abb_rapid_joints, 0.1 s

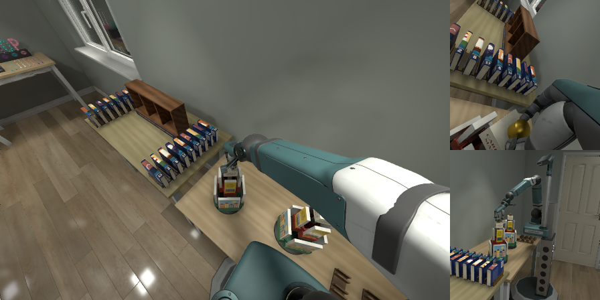R joints -59 1 123 19 0, 291 413 376, 0 0 -100, 52 86 0, 18, tips 16 23 125, 15 67 125, 7 45 70. Torso joints 646. Base. Head 37 50. Camera 1 220 873, 51 39 -77, 60 -80 0
MoveAbsJ [-58.9,0.7,122.8,19.3,0.2], vmax, fine, tool0;
g_MoveTo 17.7;
Set_thumb [16.3,23.1,124.9];
Set_index [14.9,66.8,125.3];
Set_middle [6.7,44.9,70.2];
Set_torso [646.5];
Set_base [0.0,0.0,0.0];
Set_head [37.2,50.3];

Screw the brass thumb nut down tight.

MoveAbsJ [-59.0,0.7,122.8,19.3,0.2], vmax, fine, tool0;
g_MoveTo 15.2;
Set_thumb [3.3,26.1,124.9];
Set_index [26.9,64.8,125.3];
Set_middle [6.7,44.8,69.4];
Set_head [37.1,50.3];
